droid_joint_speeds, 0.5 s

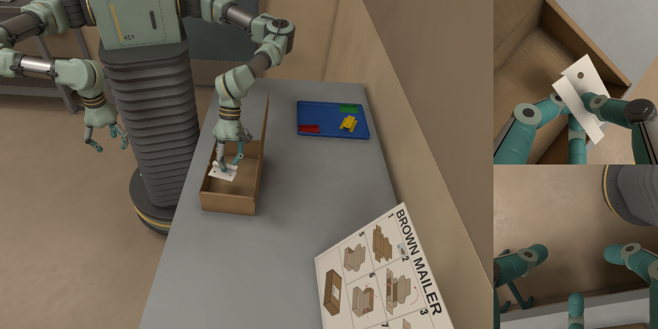R joints 97 35 -105 114 -118 92 115, 443 -140 141, 0 0 -100, -44 90 0, 64, tips 0 -40 147, 34 20 146, -34 20 147. L joints 83 41 -92 92 -127 73 -4, 622 193 127, 37 -18 -91, 71 -58 40, 0, tips 0 14 145, 5 -2 145, -6 -2 145. Torso joints 388. Base. Camera 1266 93 802, -68 17 -72, 24 97 0

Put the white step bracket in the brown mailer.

[0.00, 0.00, 0.00, 0.00, 0.00, 0.00, 0.00, 0.55, 0.000, 0.000, 0.000, 0.000, 0.000, 0.000, 0.000, 0.000, 0.000, -0.26, -0.09, 0.00, -0.21, -0.08, -0.24, 0.03, 0.98, 0.000, 0.000, 0.000, 0.000, 0.000, 0.000, 0.000, 0.000, 0.000, 0.000, 0.000, 0.000, 0.000]
